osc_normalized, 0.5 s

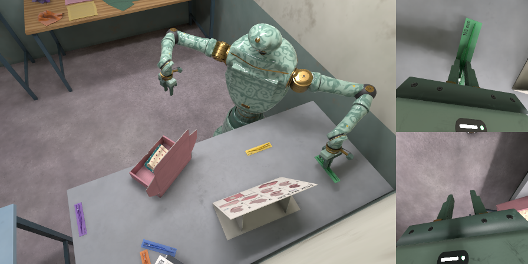R 396 -430 984, 0 -1 -100, 25 97 -1, 39. L 343 556 884, 17 25 -95, 83 -56 0, 13. Base. Camera 1170 205 2039, -48 -26 -84, -50 87 1

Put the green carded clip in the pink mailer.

[0.000, 0.000, 0.000, 0.000, 0.000, 0.000, 0.29, -0.136, -0.193, 0.327, 0.003, 0.005, -0.003, 0.81, 0.000, 0.000, 0.000]
